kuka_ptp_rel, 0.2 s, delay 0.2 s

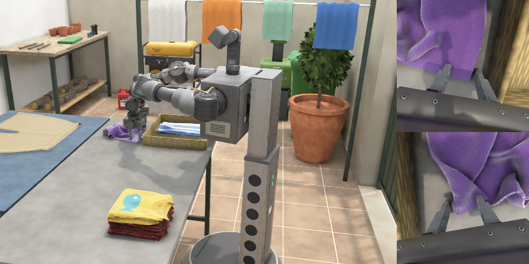R joints 92 2 -138 35 -58 40 7, 697 -218 23, 0 3 -100, 81 59 2, 53. L joints 93 -15 -123 48 -61 25 73, 612 -34 21, 2 -7 -100, -100 -8 -2, 47. Torso joints 686. Base. Camera -582 1795 923, 38 -85 -37, -91 -41 1

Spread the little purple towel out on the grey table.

R: PTP_REL {A1 -0.34, A2 -0.16, A3 -0.29, A4 -0.48, A5 0.27, A6 0.23, A7 0.01}
L: PTP_REL {A1 -0.32, A2 -0.13, A3 -0.20, A4 -0.39, A5 0.15, A6 0.00, A7 -0.13}
